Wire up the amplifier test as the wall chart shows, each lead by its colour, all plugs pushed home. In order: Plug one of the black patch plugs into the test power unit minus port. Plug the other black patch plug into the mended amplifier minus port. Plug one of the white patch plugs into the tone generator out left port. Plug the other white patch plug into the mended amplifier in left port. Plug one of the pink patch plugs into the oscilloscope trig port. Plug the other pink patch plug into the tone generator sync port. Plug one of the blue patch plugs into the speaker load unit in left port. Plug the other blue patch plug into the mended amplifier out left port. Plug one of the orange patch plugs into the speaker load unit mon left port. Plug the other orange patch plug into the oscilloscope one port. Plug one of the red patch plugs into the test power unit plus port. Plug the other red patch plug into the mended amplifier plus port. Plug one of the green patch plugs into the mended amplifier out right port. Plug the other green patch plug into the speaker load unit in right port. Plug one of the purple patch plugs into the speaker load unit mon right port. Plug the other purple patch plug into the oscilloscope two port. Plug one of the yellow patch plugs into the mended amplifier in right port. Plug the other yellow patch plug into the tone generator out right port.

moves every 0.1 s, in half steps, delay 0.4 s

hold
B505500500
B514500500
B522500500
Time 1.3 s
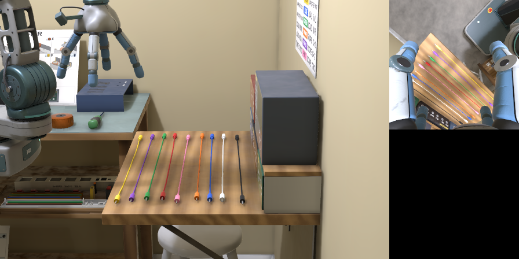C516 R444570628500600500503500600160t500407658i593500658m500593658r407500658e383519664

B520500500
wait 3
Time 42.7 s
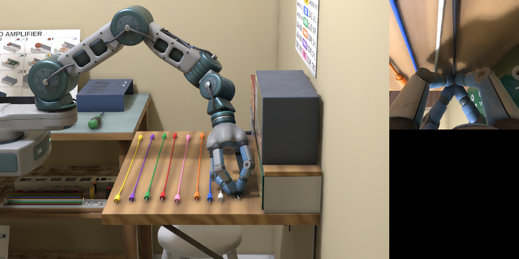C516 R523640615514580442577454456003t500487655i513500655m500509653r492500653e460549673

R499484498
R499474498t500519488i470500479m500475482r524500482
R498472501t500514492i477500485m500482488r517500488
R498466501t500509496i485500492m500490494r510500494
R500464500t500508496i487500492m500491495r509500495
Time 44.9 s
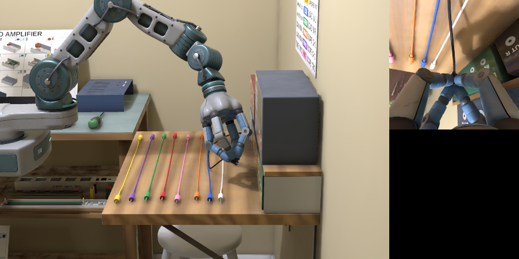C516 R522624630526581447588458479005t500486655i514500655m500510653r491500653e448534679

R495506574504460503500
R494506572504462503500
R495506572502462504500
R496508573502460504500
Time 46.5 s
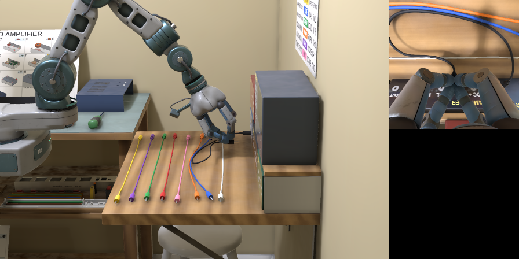C516 R523631690550586498563465569004t500487655i514500655m500509653r491500653e437526687

hold
hold
hold
R507500501500504500500
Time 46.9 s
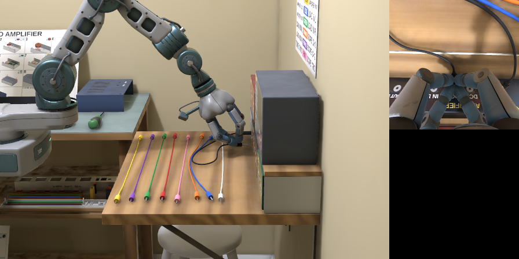C516 R528633692550587500562465570005t500487655i514500655m500510654r491500654e441529687

R515500499500506500500
R515500499
R513500498
R511500499
R509500500
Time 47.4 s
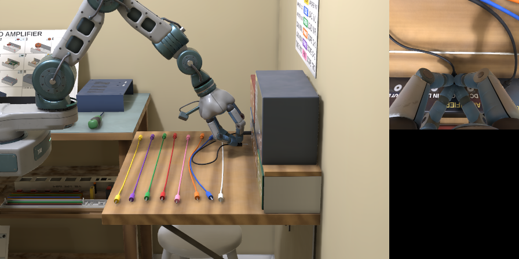C516 R529633692550587499563465569005t500487655i514500655m500510654r491500654e442530687

R507500501
R509498500
R509498500
R507500501
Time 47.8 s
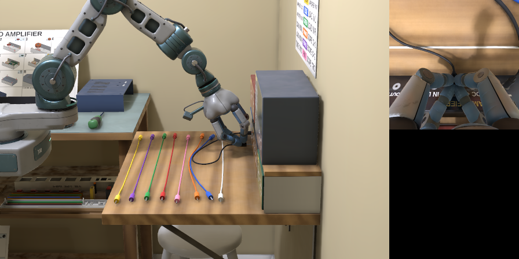C516 R531633692550587498564465568005t500487655i514500655m500510654r491500654e444531688

Rt500509495i484500491m500488493r511500493
Rt500512493i480500488m500485490r515500490
R504498500t500515491i477500485m500481487r519500487
Rt500517489i473500481m500478484r522500484
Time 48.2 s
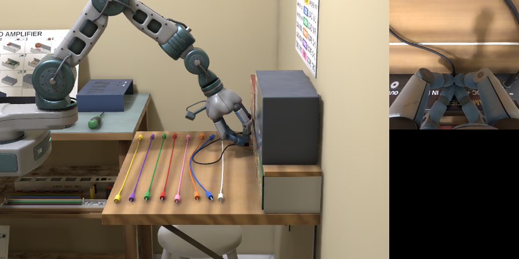C516 R533633692550587498564465568005t500486655i514500655m500510654r491500654e444532688

Rt500519487i470500478m500475481r525500481
R506498499501502497500t500522486i467500475m500472478r528500478
R511496499500502496500
R513496500500500487500
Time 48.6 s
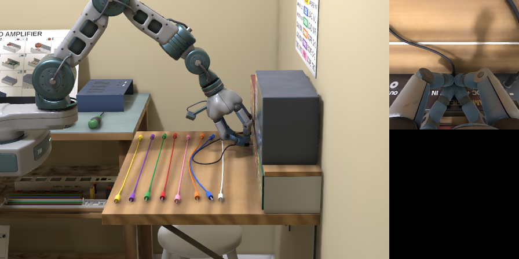C516 R533633692549587498564465568004t500486655i513500655m500510653r491500653e445532688

R515496499500500473500t500521486
R513494498500500464500
R515494499497500459500
R521496498499500458500
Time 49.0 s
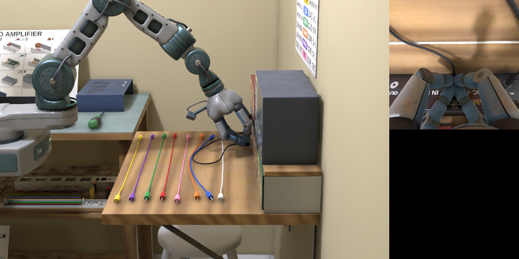C516 R534633692550587498564464568003t500487655i513500655m500509653r492500653e445532688

R522498500500500460500
R524494499499500467500
R526494498499500480500
R524494499
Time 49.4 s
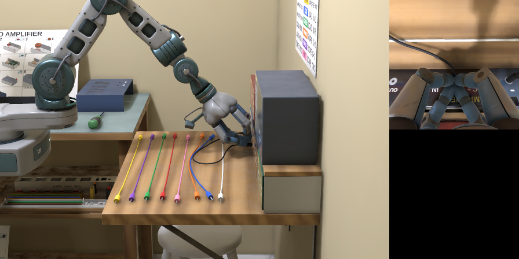C516 R535633691567574497555453568004t500487655i514500655m500509653r492500653e444531689

hold
hold
R513498500t500520488i470500478m500476482r524500482
R507500501t500509495i484500490m500490493r509500493
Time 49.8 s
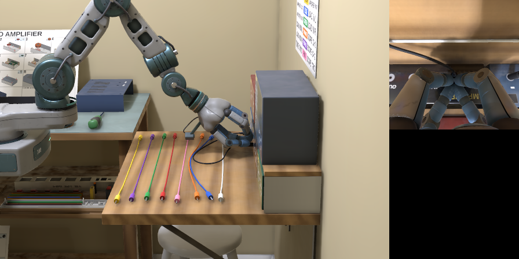C516 R536633691579561497546444569004t500486655i514500655m500509653r492500653e446533690

R504500500t500495500i503500499m500508502r491500502
R502500499t500490502i510500502m500514504r485500504
R497500499t500489503i511500503
R496498500t500490503i512500503m500513505r487500505
R491488500t500496502i507500502m500512505r488500505
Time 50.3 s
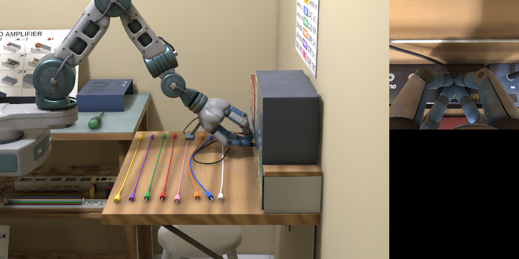C516 R536633691580560497545443569005t500486655i514500655m500510653r491500653e446533691

R484474499t500501500i501500500m500512504r489500504
R470456495500502500500m500510504r490500504
R461444488499504503500m500504501r496500501
R467444474501514511500i498500500m500498500r502500500
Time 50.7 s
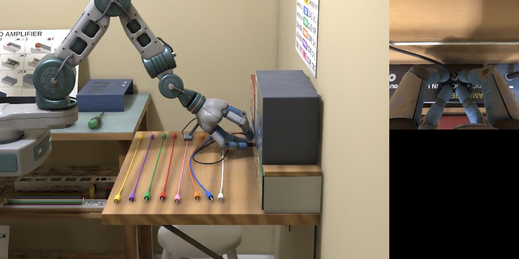C516 R535633692580559497545443569025t500474658i525500658m500518655r482500655e445533691

R480450461505526520500m500496499r504500499
R491454451505532524500i499500500m500496499r504500499
R493454445505532524500r502500499
R494458443505532524500
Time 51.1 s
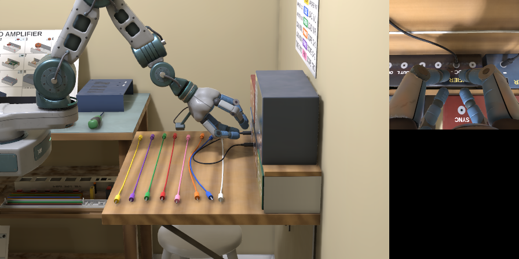C516 R528623690580560495547443568033t500476658i525500658m500528659r472500659e436526690

R495464440504532522500
R493470441504534518500
R491478437501538511500
R492486435500540504500
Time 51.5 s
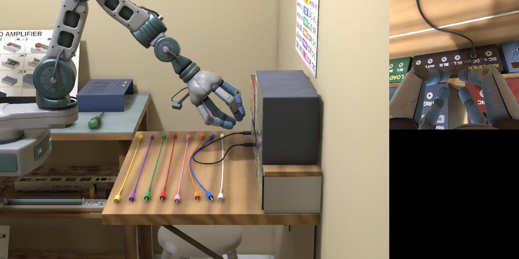C516 R525614679567573482569450553029t500476657i524500658m500525658r476500658e426522689

R492492435501540502500
R491496433500540500500
R490498431498540501500
R493500432498538501500
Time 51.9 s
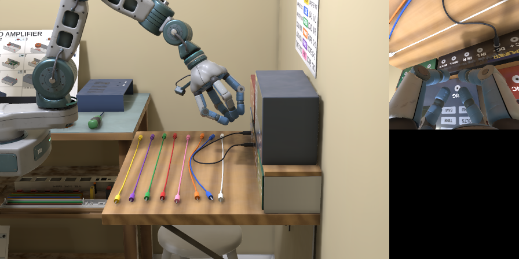C516 R523608666552580469585457532029t500476657i524500658m500524658r476500658e426522688

R492500430500538500500
R490502431500540500500
R491506433498540501500
R494514434498540501500
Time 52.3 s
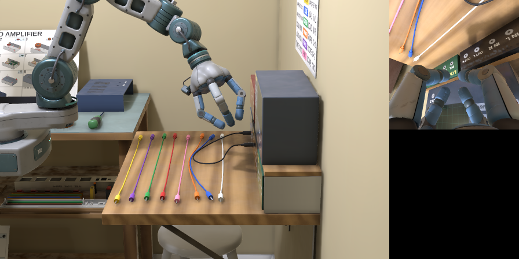C516 R521607651541580456590458506029t500476657i524500658m500524658r476500658e431524687

R493520432500540500500
R492528430499540498500
R491538428497538499500
R491546428498538501500
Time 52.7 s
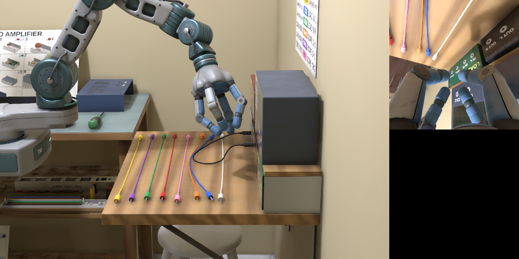C516 R519608637526580446588458480029t500476657i524500658m500524658r476500658e438528685

R493550432500536500500
R495550449500528500500
R496546469499518498500
R499530485499510498500
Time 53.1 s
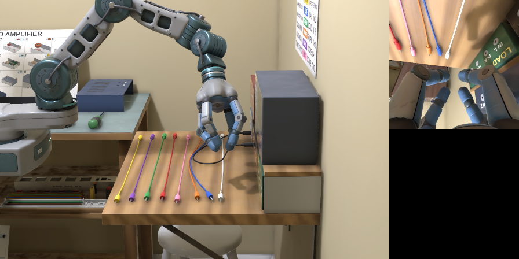C516 R516615622510580441579458456029t500476657i524500658m500524658r476500658e449535680

R499512494
hold
R500500500
hold
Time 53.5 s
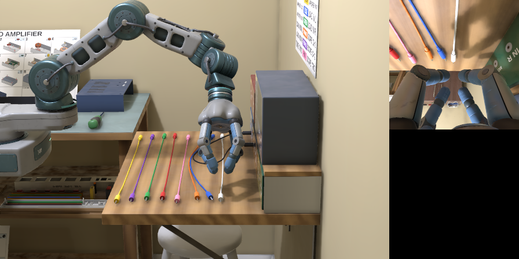C516 R514625612498580440569458441029t500476657i524500658m500524658r476500658e458546674

hold
hold
R499522494500502500500
R501544488500504500500
R500552487500504500500
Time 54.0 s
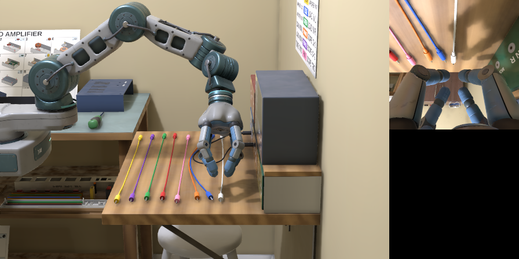C516 R515626612498580440569457441029t500476657i524500658m500524658r476500658e459547673

R501542493500502500500
R501530497
R500522500
R500516500
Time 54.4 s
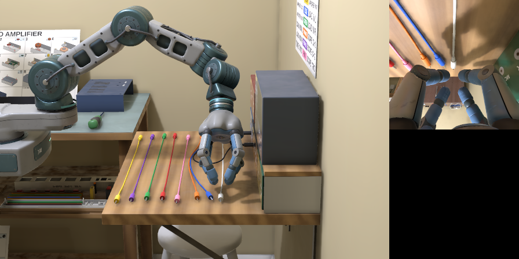C516 R515632610497580440568458440029t500476657i524500658m500524658r476500658e460549672

R500512500
R500510500
R500512500
R500512500t500498501
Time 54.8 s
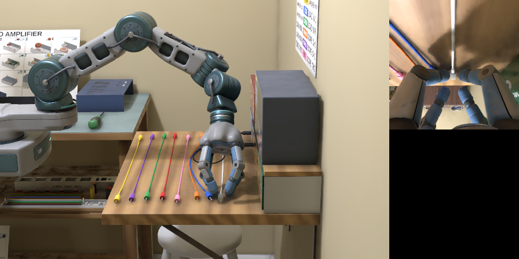C516 R514638610497580440567458439029t500476657i524500658m500524658r476500658e462553671

Rt500502501i497500501m500494500r505500500
Rt500502501
Rt500502501i497500501m500494500r505500500
Rt500498501i502500501
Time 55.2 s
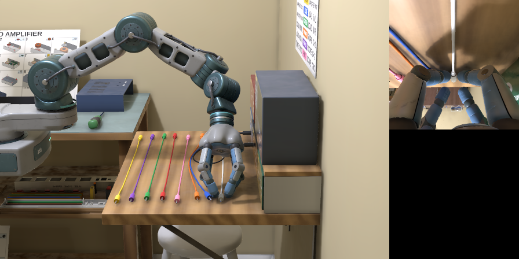C516 R515639610497580440567457439027t500479656i522500656m500524658r476500658e463553671

Rt500507496i488500493m500485492r514500492
Rt500516491i474500484m500473483r527500483
Rt500521487i467500477m500468476r532500477
Rt500521487i468500477m500474479r527500480
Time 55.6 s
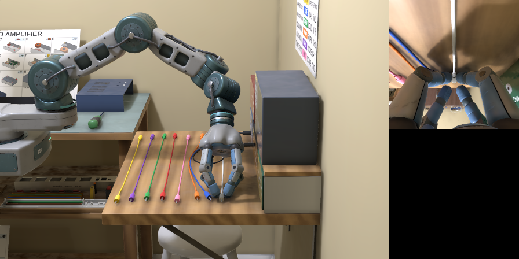C516 R515639610497580440567457439018t500482657i518500657m500519658r481500658e463554671

Ri469500478m500474480
Rt500519488m500474480r526500480
Ri469500477
hold
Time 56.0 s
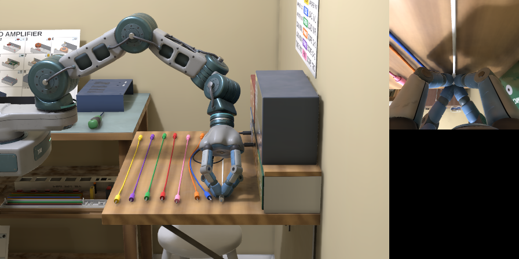C516 R515640610497580440567457439003t500486654i513500654m500508652r491500652e463554671

hold
hold
hold
hold
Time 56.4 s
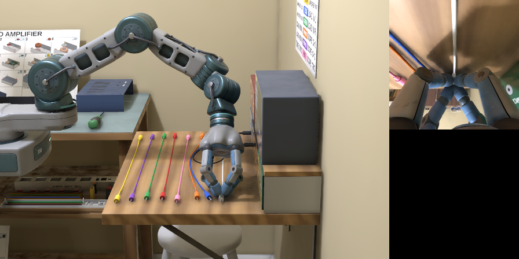C516 R515640610497580440567457439003t500486654i513500654m500508652r491500652e463554671

R499502498
R499494498
R499484498
R500474500t500517490i472500480m500477483r524500483
R500470500t500512494i479500487m500484489r517500489
R500466500t500507497i487500493m500491495r509500495
R499464498t500506498i488500494m500492496r508500496
R500472500t500506497
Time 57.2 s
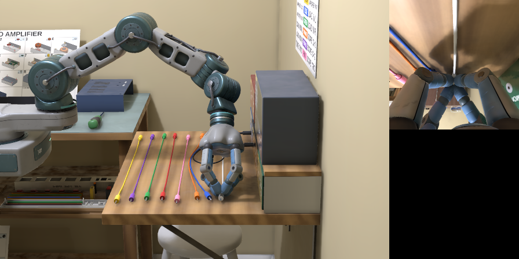C516 R515638610497580440567458439003t500486654i513500654m500508652r491500652e462553671

R500486500
R500496500
R500498500
hold
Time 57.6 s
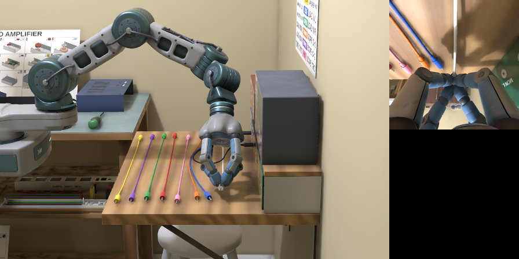C516 R515631610497580440567457439004t500486655i513500655m500509653r490500653e461550672

hold
R499472494
R499444485500498500500
R500430464500490500500
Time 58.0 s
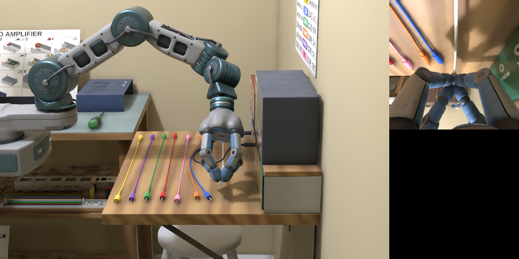C516 R515629610497580440567457439005t500486655i513500655m500509653r490500653e460550672

R498432443500482500500
R498430425500478500500t500508496i486500492m500489493r511500494
R499426418498476501500t500510495i482500489m500485491r515500491
R498418425496478500500t500513493i478500486m500482488r518500488
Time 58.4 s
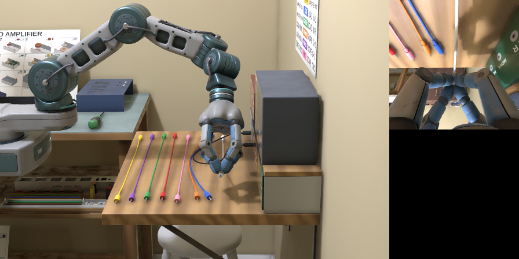C516 R515622607498580440568457440005t500486655i513500655m500509653r490500653e459548671

R499410440493482499500t500515491i475500483m500479485r521500485
R499400462489488496500t500518489i472500480m500476482r524500482
R501394479485492496500t500520487i469500476m500473479r527500479
R499396489482494496500
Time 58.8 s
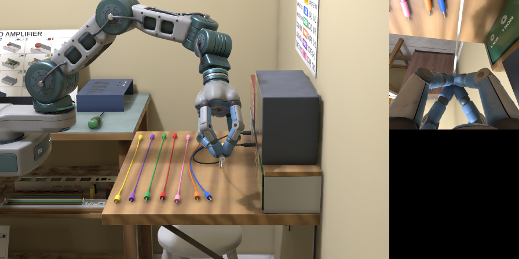C516 R515607592507580440577457453004t500486655i513500655m500509653r490500653e453541663

R498404492483496497500
R499422494487498497500
R500446496490498498500
R501468502
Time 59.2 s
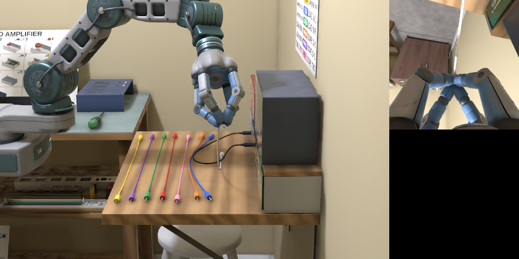C516 R515585584514574434580452463003t500486655i513500655m500508653r491500652e448537660

R502484513500498500500t500518489i472500479m500476482r524500482
R503500532505492502500t500513493i479500486m500483489r517500489
R501512555509486504500t500507496i487500492m500491494r509500495
R498518581512480505500i486500492r510500494
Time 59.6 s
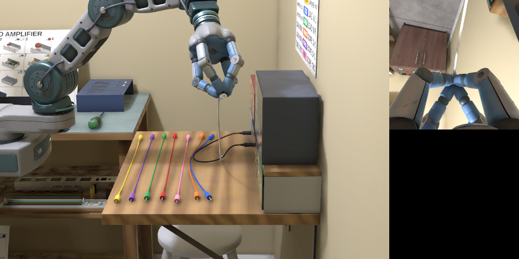C516 R514570583517568429580448470003t500486655i513500655m500508653r491500652e448536661

R502522597514474506500t500510494i482500489m500486491r514500491
R503524604517472507500t500513493i479500486m500482488r518500488
R502526606517472507500t500515491i475500483m500479485r521500485
R502526606514472506500t500518489i472500480m500476482r524500482
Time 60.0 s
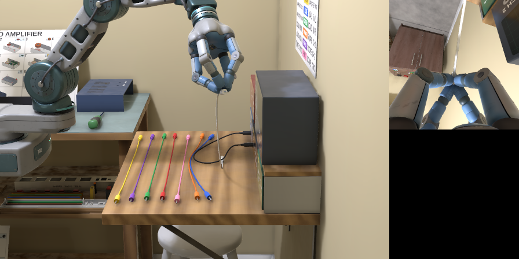C516 R515571592521571433583451473004t500486655i513500655m500509653r490500653e445533664

R503526608512470505500t500520487i469500476m500473479r527500479
R503526608509470504500
R503526606506472504500
R504526607504472503500
